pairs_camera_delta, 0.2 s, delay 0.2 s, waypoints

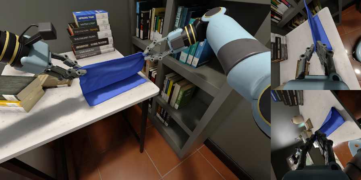R 44 -138 464, -84 26 48, 46 81 37, 3. L -176 -59 376, 51 16 85, 20 93 -30, 2. Head 15 42. Camera 1100, 0 -74 -67

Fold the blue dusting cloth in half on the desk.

R: position x=+13 y=-25 z=-55 rotation rx=+4.2 ry=-4.0 rz=-1.9 grip=-3 | L: position x=+5 y=-35 z=-40 rotation rx=-8.0 ry=+0.9 rz=-3.3 grip=-2
